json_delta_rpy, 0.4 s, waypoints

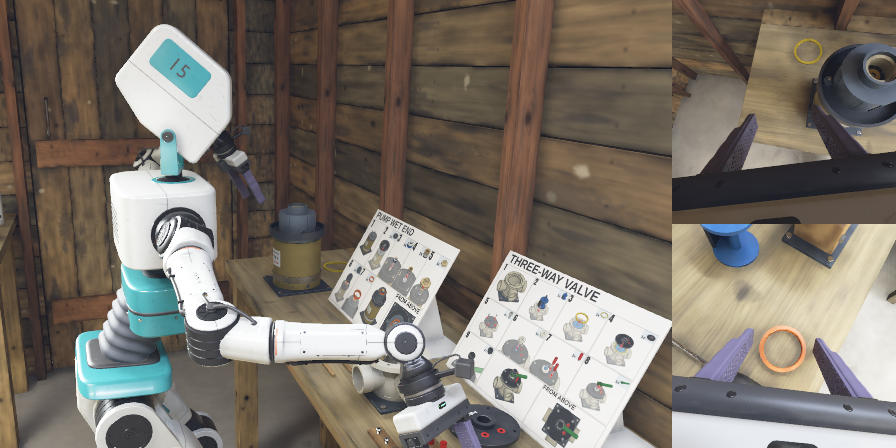R 352 -817 28, 20 -51 -84, -93 -38 0, 90. L 371 362 261, 50 13 -86, 25 -97 0, 82. Base. Camera -159 -1420 656, 40 88 -25, 91 -41 2

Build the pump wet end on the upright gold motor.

{"right": {"position": {"x": 0.1, "y": 0.0, "z": -7.6}, "rotation": {"roll": 0.0, "pitch": -0.1, "yaw": 0.0}}, "left": {"position": {"x": 0.0, "y": -0.1, "z": 0.6}}, "base": {"forward": -0.3, "left": -0.1, "turn_left": 0.0}}
